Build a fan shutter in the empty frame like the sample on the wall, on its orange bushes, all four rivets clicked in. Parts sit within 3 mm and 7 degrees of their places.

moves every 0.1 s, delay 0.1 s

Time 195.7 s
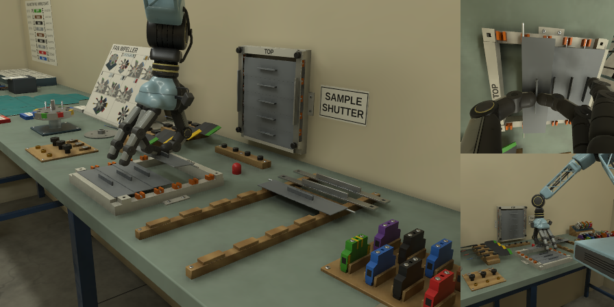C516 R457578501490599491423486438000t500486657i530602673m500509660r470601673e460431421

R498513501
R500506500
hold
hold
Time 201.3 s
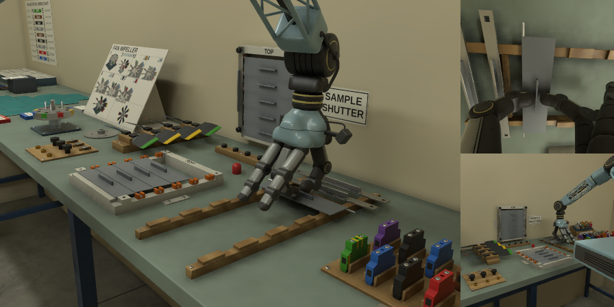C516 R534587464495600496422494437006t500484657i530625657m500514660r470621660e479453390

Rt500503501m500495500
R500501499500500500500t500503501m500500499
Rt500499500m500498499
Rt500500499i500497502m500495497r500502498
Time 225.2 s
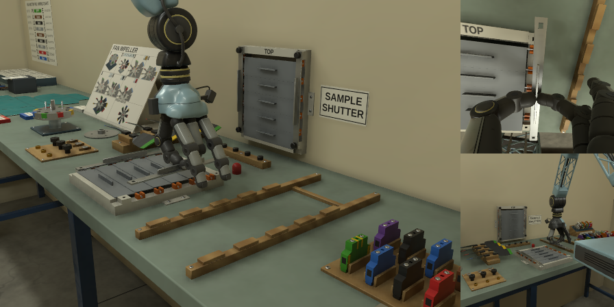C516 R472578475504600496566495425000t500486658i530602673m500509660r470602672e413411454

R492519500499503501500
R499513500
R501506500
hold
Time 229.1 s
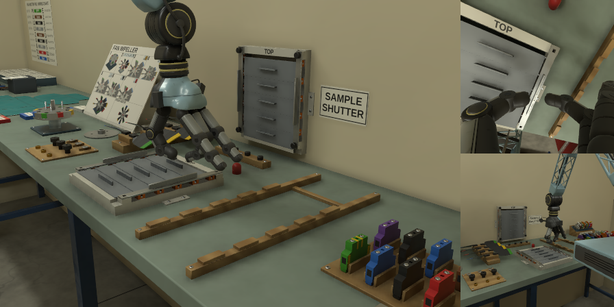C516 R473575482505600497588494453025t500475657i530621660m500523660r470621660e412410453

R518497527501456500500i500505496
R518497527501456500500
R518497526501456500500i500502498
R517497527500456500500
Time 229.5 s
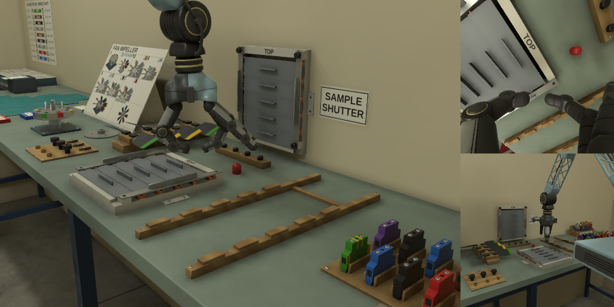C516 R481573493506600501599494514025t500475658i530625657m500523660r470625657e420412450

R517498527500456500500
R517499526501456500500
R518499526501456500500
R518499526501456500500
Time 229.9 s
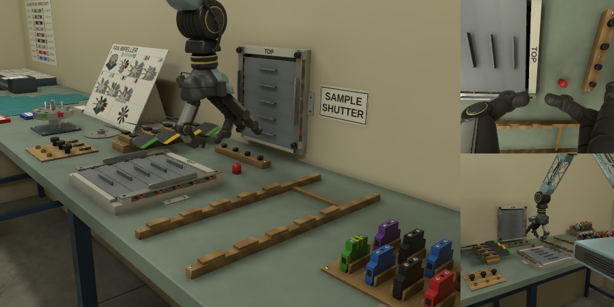C516 R487572504504600504572494569025t500475658i530624657m500523660r470625657e430416448

R517500527501456500500
R517501526501456500500
R517502526501456500500
R517502527501456499500
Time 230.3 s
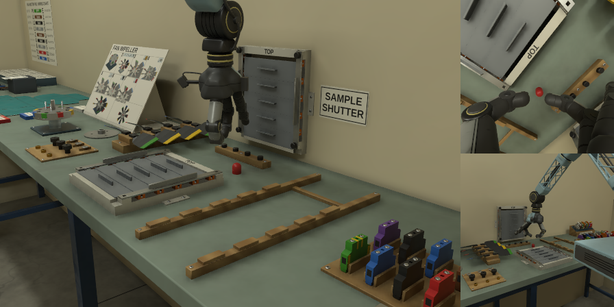C516 R495572517500600506509494599025t500475658i530624657m500523660r470625657e445425444

R517503526501456499500
R517502526500456500500
R518503526500456500500
R518504526501456500500
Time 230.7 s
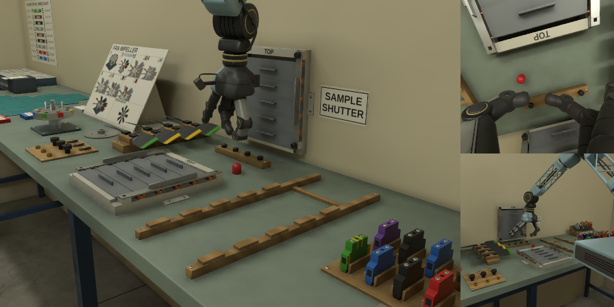C516 R501573526497600505456494590025t500475658i530624657m500523660r470625657e454432444

R516503524501458500500
R514504522501462500500
R512511519500469499500
R509519514500477499500
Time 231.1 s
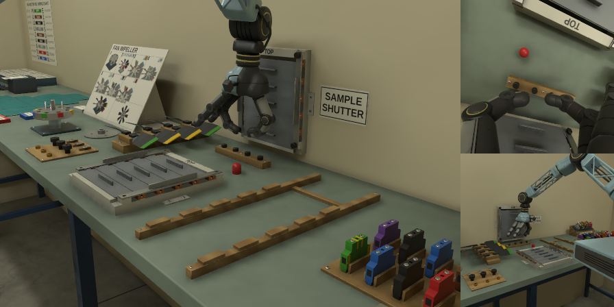C516 R508575536494600504414493551025t500475658i530624657m500523660r470625657e464445445

R505523508501487499500
R502521503501495500500
R500514500
hold
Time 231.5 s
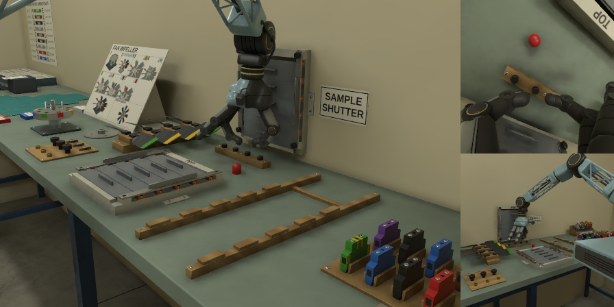C516 R510583539494600503407493536025t500475658i530624657m500523660r470625657e469454448

R500501500
hold
hold
hold
hold
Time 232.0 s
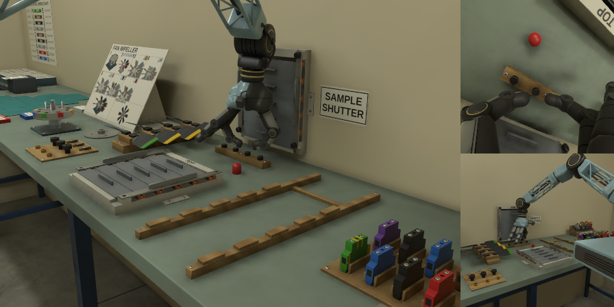C516 R510584539494600503407493536025t500475658i530624657m500523660r470625657e469455449

R500504500e502503499
R500508500t500502500m500498499e503506501
R500510499499499500500t500505500m500495499e502506503
R500508499m500495500e502505502
R499504500t500504500m500495500e501502501
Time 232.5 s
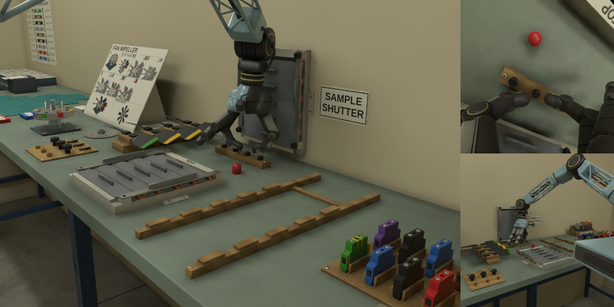C516 R510587539494600503407493536022t500476658i530624657m500522660r470625657e470456449

Rt500503500m500495500
Rt500503500m500495500
R500500500t500503500m500495500
Rt500504500m500495500
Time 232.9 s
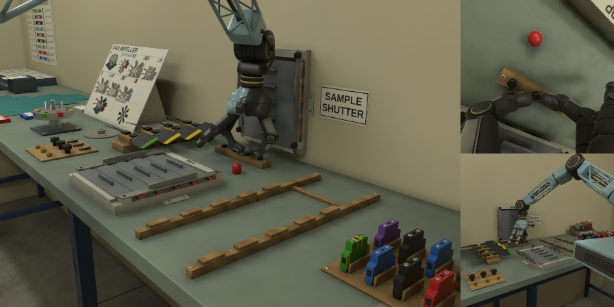C516 R509588539494600502407494535010t500481658i530624657m500515660r470625657e470457450

Rt500504500m500495500
Rt500500499m500498499r500499500
Rt500502498i500495504m500495497r500497503
Ri500493506r500493506
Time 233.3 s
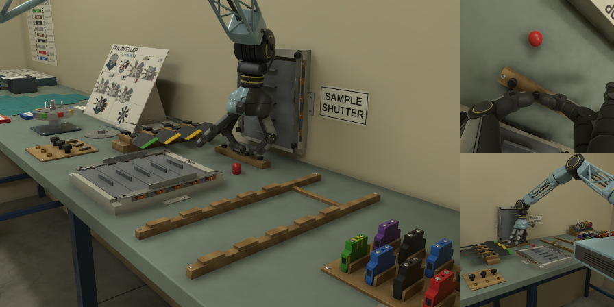C516 R510588539494600502407494535008t500482659i530624657m500513661r470624657e470457449

Rt500504498i500493506m500494497r500492506
Ri500492506m500493497
Rt500505498i500492506m500492496r500497502
R500499500i500492506r500499500
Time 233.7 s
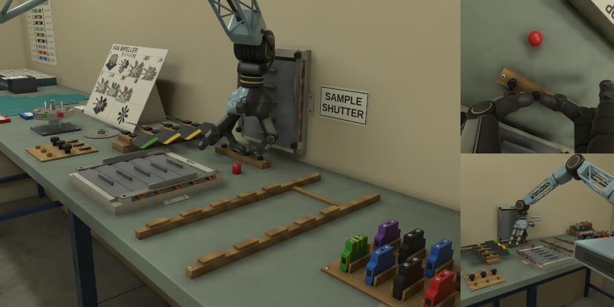C516 R510588539494600502407494535008t500481658i530617664m500513660r470613667e470457450

R500493500t500506497i500492505m500491495r500501500
R499483500i500493505m500490495r500501500
R495469498i500494504r500501499
R489459496i500494503r500499501
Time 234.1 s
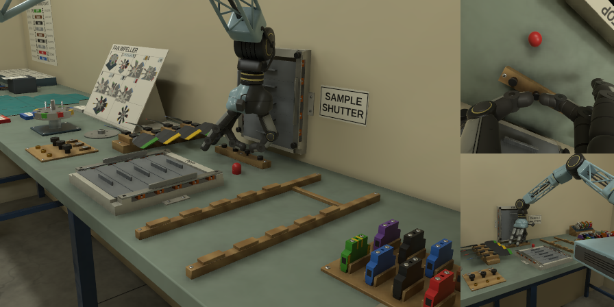C516 R509585539494600502407494535008t500481658i530607670m500513660r470610669e470455449

R473462490i500498501
R457473484i500498501
R443485479i500497501
R437490477500500500500
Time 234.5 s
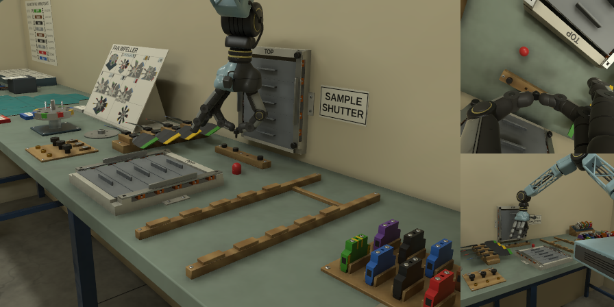C516 R499571535494600502407494536008t500481658i530603673m500513660r470608670e462442443

R433494475
R433495475i500496502r500499500
R433498475
R433499476i500496502r500498501e471474491
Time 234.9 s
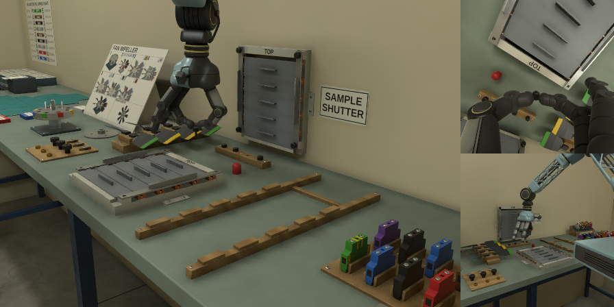C516 R473568525495600503407495536008t500481658i530598675m500513660r470608670e449426438

R432501476r500494503e471476493
R433502475e470478495
R433505475
R434506476r500495503
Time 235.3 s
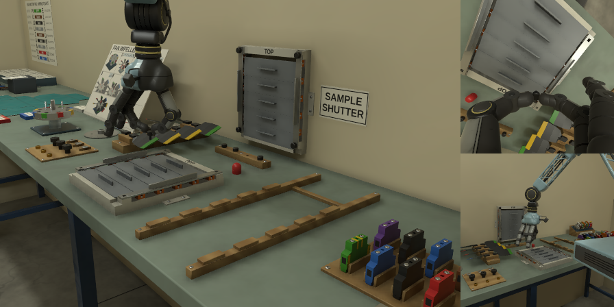C516 R446568515495600503407495536008t500481658i530595677m500513660r470603673e436415435

R436506477499501501500
R441507478
R452510482
R465514487
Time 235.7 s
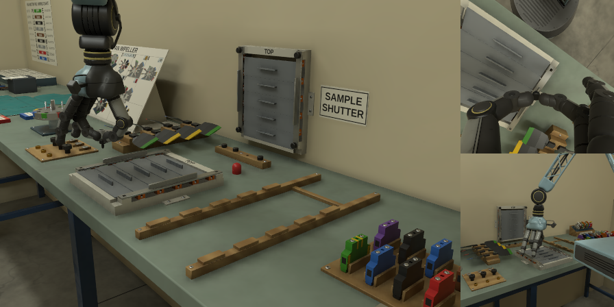C516 R420571505495600502407495537008t500481658i530595677m500513660r470598675e423408436

R481518494
R492520497
R498514499
R500507499
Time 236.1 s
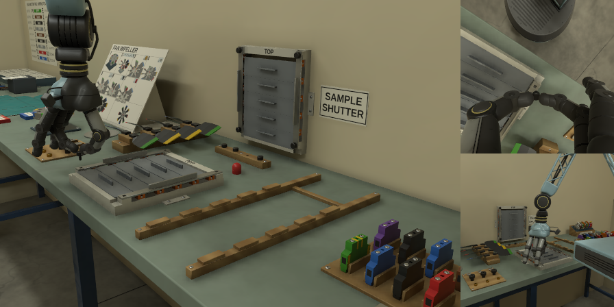C516 R410578501495600502407494537008t500481658i530595677m500513660r470598676e420409442

hold
hold
hold
hold
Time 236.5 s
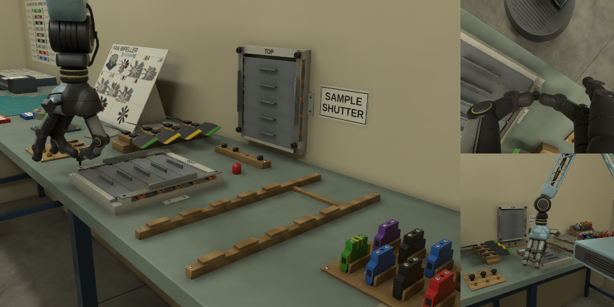C516 R410579501494600502407494536008t500481658i530595677m500513660r470598676e421410443

hold
R500501500
R501503499
R501504499
R501504499
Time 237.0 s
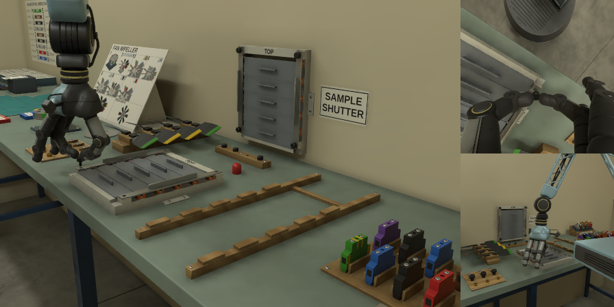C516 R411580501494600502407494537008t500481658i530595677m500513660r470598676e422410444

R500504499
R500503500
R500504500
R500505500
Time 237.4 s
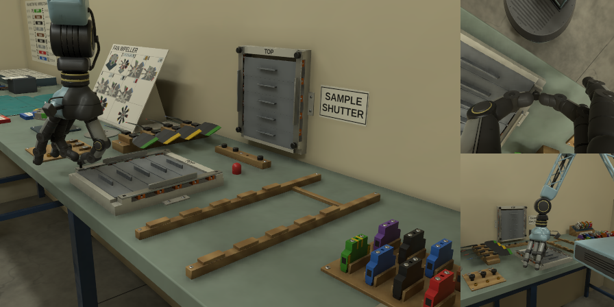C516 R411582501494600502407494537008t500481658i530595677m500513660r470598676e422411445

R500505500
R500502500
hold
hold
hold
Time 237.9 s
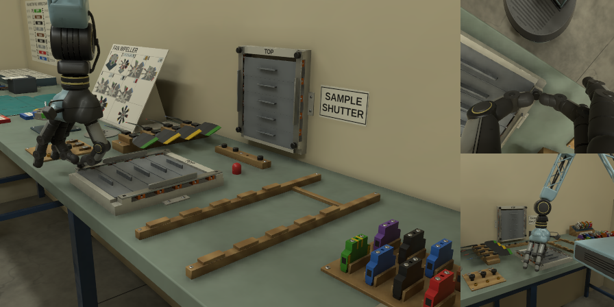C516 R411583501494600502407494536008t500482658i530595677m500513661r470598676e422411447

R500502500t500508496i500502499m500487493r500502498
R500505500t500515491i500506497m500477485r500504497
R501507500t500522486i500505497m500467475r500502498
R501510500t500522486i500501499m500466474r500499500
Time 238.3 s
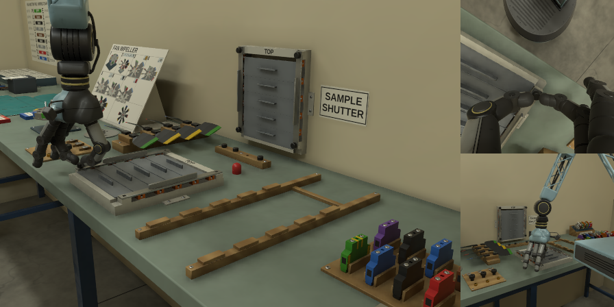C516 R411584501495600502407494537008t500482658i530599674m500514660r470600674e422412447

R500512500t500522486i500498501r500496502
R500513500i500497502r500496502
R500513500500500500500i500497501
R500514500
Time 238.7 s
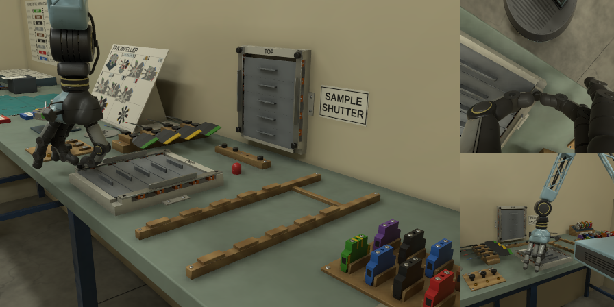C516 R411584501495600502407494537009t500482657i530597675m500515659r470596675e422412448

hold
hold
R500509500t500520489i500499501m500466478r500498501
R500505500t500517491i500498501m500471483r500497501
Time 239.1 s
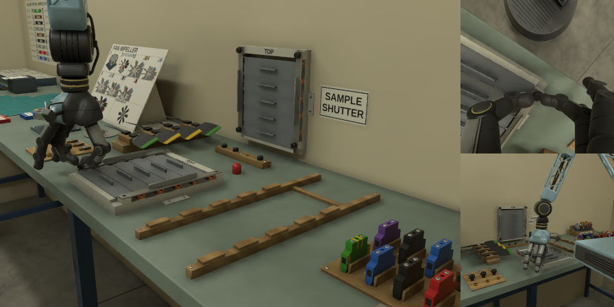C516 R411584501495600503407495536009t500482656i530595676m500515659r470596676e422412448

R500502500t500514493i500497501m500475486r500497502
R500500500t500511495i500498501m500480490r500498501
R500498500t500509496m500483492
R500497500t500508496i500501500m500485492r500501500
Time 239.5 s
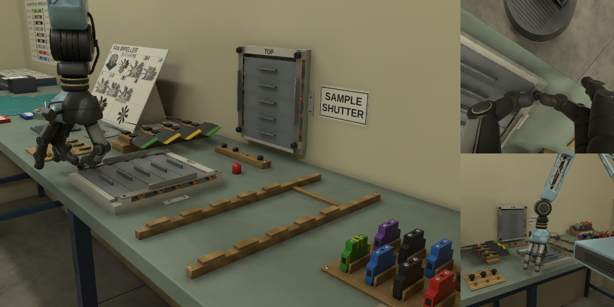C516 R411584501495600502407494537008t500482658i530592677m500514660r470593677e422412448

Rm500486493
Rt500507496i500501499m500487493r500501499
Rm500488493
R501498500m500489493
Ri500501500
Rt500506496r500501500
Rt500505497m500492495
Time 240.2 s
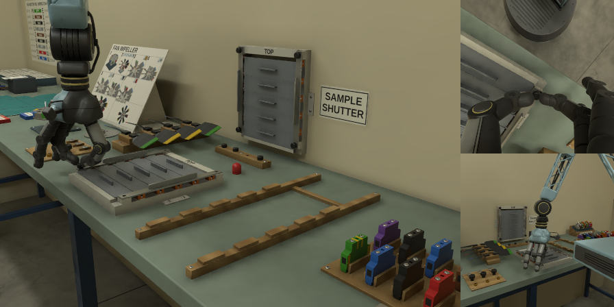C516 R411583501495600502407494537007t500482658i530594676m500513661r470594676e422412447

R500499500t500502499m500497498
R500500500t500499500i500499500m500501500r500499500
hold
R500501500t500498500m500501500
Rt500498500i500504498m500503500r500504498
Rt500495500i500514493m500506500r500514493
Rt500493500i500520489m500509499r500520489
R500499500i500517490r500517490
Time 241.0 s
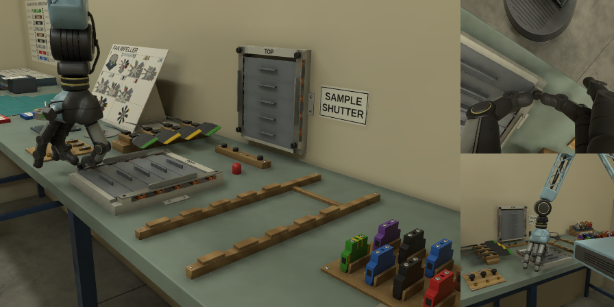C516 R411584501495600502407494537013t500480658i530598674m500517661r470598674e422412447

R500493500i500514491r500514490
R502486500i500511492r500511492
R508477503i500509493r500509493
R517473508500499500500i500506495r500506495
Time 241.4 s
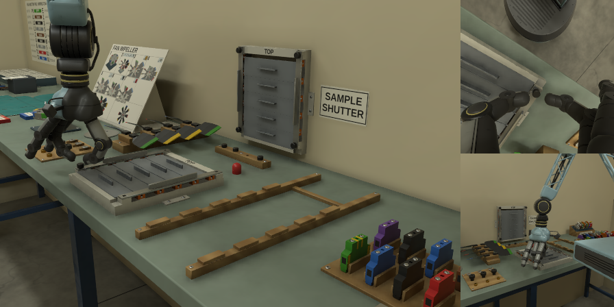C516 R411581501495600502407495536025t500474658i530618662m500523660r470619662e421410445

R533478517500498500500
R546487524500498501500
R556493529500498501500
R559494530500498500500
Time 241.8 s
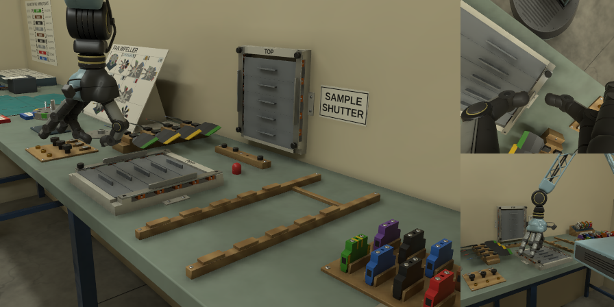C516 R423572507495600502406494534026t500474658i530624657m500524660r470624657e426410438

R559495530500498500500
R559497530500498500500
R560498530501498499500
R559499530501497499500
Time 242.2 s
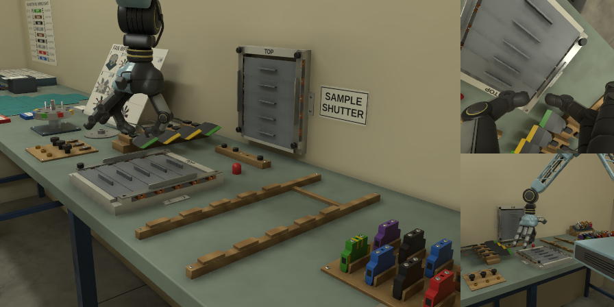C516 R446570520493600501405493531026t500474658i530624657m500524660r470624657e440419438

R559501530
R560504531500498499500
R559505531500498499500
R558505530501497499500
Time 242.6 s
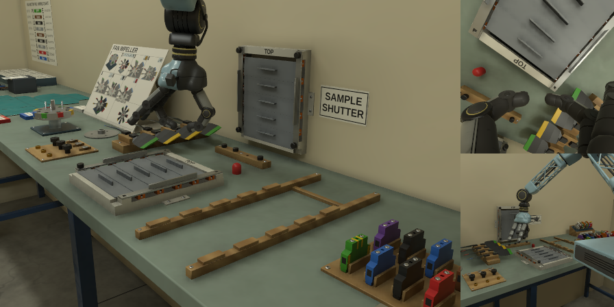C516 R471570532493600502404493528026t500474658i530624657m500524660r470624657e453431442

R557507529501497499500
R553509527
R541517522500499499500
R529524516500499499500
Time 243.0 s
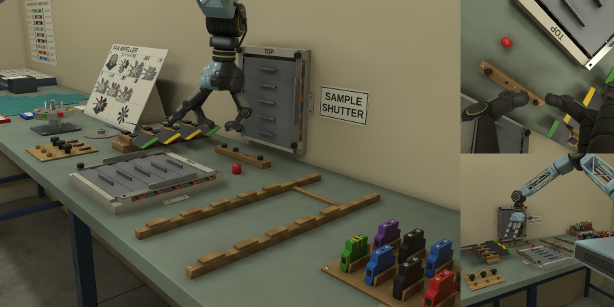C516 R494573544493600502403493525026t500474658i530624657m500524660r470624657e463446449

R515526508
R505521504
R500513501
R499505500501500499500
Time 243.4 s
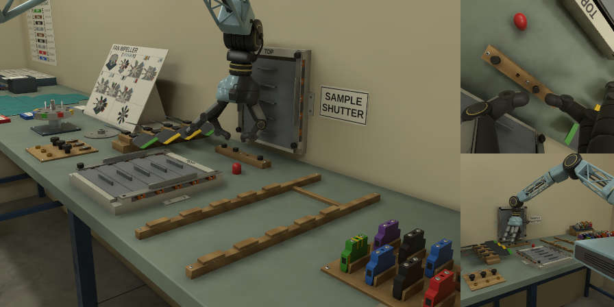C516 R502582548493600501403493524026t500474658i530624657m500524660r470624657e467457455

hold
hold
hold
hold
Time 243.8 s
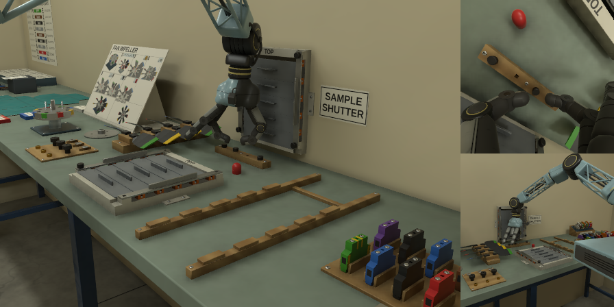C516 R502584548494600502403493524026t500474658i530624657m500524660r470624657e467457455

R500500500
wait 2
R500504500
R499509500t500502500m500498500
R499511500t500506500m500495500
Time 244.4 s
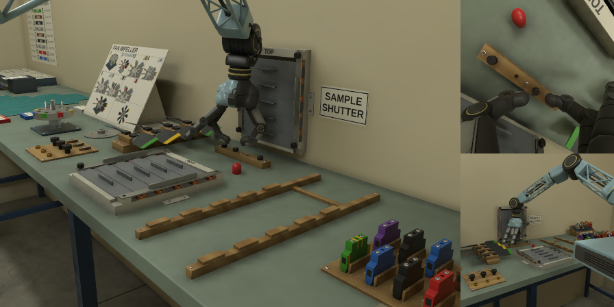C516 R502585549494600502403493524026t500474658i530624657m500524660r470624657e468457455

R500509500m500495500
R500505499m500495500
Rt500503500m500495500
Rt500503500m500495500
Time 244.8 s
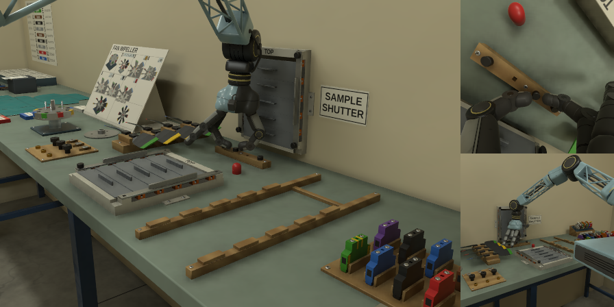C516 R502588548494600502403493524014t500479659i530624657m500517660r470624657e468459456

Rt500504499m500495499
Rt500504499m500494499
R500500500t500504499m500495500
Rt500500499m500498499
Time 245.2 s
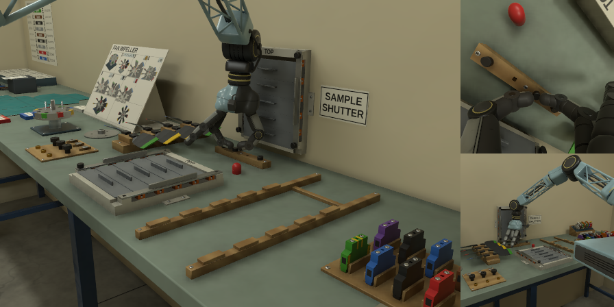C516 R502588548494600502403493524008t500482658i530624657m500514660r470624657e468459456

Rt500502498i500496503m500495497r500496504
Ri500493505r500494505
Rt500504498i500492506m500494497r500493506
Ri500492506m500493497r500492506
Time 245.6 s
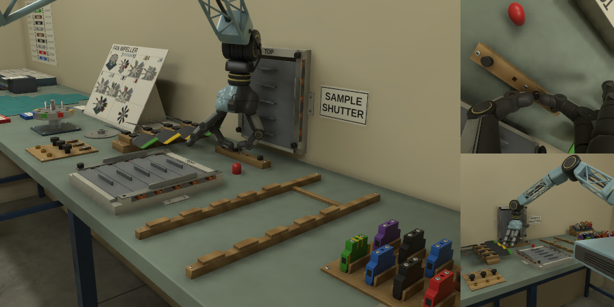C516 R502588548494600502403493524008t500482658i530619661m500513660r470620661e468459456

Rt500505498i500493505m500493496r500492506
R500499500i500492505m500492496r500492506
R500493500t500506497i500492505m500491495r500492505
R499484500i500492505m500490495r500492505
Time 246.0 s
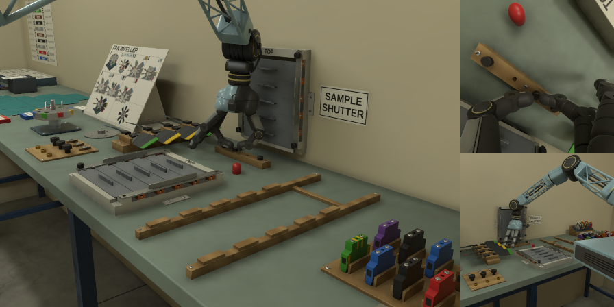C516 R502587549494600502403493524007t500482658i530609668m500513660r470610668e468458456

R495469499500499500500i500493504r500492505
R488459497500498500500i500492504r500492505e490475488
R472461493500495500500i500493504r500493504e486469485
R456473489500493500500e483466485
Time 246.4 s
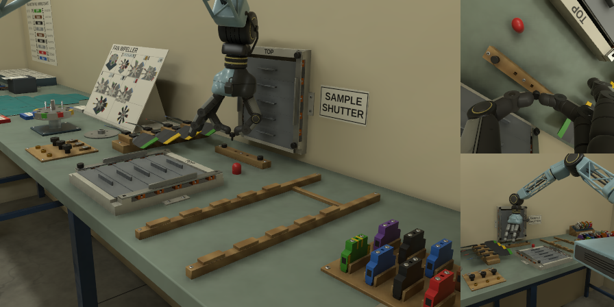C516 R497573547494600502402494521007t500482658i530600673m500513660r470600674e464449451

R441486487499490500500i500495503e480466488
R435494485499489500500
R435500484499489501500
R439504485500490501500
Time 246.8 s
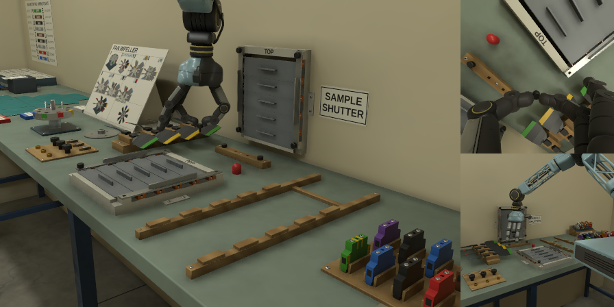C516 R475570542495600501400495508007t500482658i530595676m500513660r470598675e458438448

R450509488500492501500
R463514491500494501500
R480519495
R492520498
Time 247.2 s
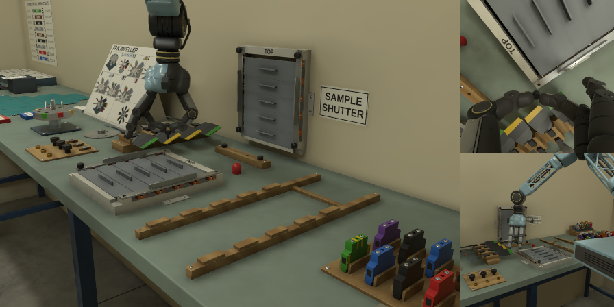C516 R456574537495600500400495498007t500482658i530595676m500513660r470598675e451432447

R498514500
R500506500
R501501500500499500500
hold
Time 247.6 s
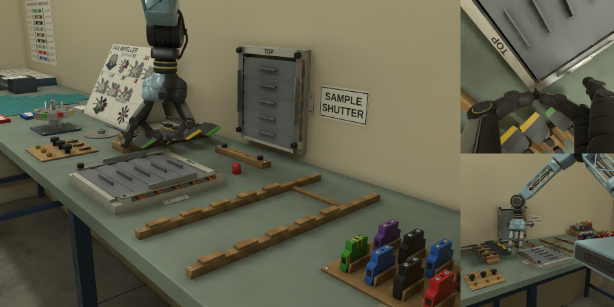C516 R455579537494600500400494498007t500482658i530595676m500513660r470598675e452434449

hold
hold
hold
R500501500
R500503500
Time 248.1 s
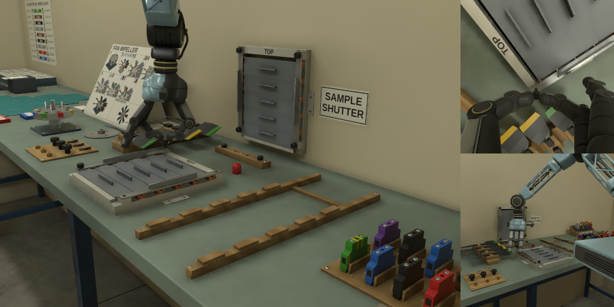C516 R455579537494600500400494497007t500482658i530595676m500513660r470598675e453434449

R500505500
R500505500
R500504500
R500503500
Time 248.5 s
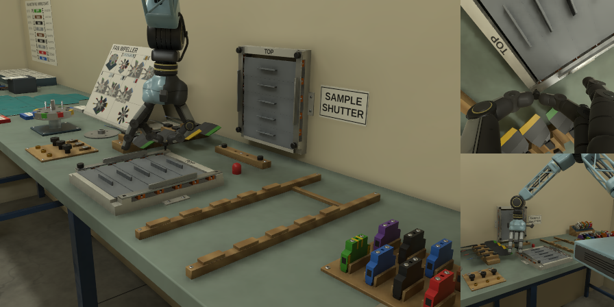C516 R455580537494600500400494497007t500482658i530595676m500513660r470598675e453435450

R500503500
R500504500
R500505500
hold
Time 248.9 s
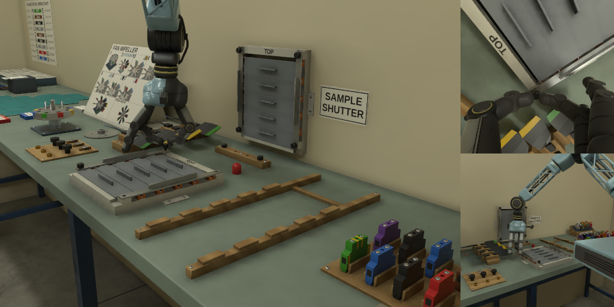C516 R455582537494600500400494497007t500482658i530595676m500513660r470598675e454436451

hold
hold
hold
R500502500
R500505500t500511494i500504498m500482489r500501499
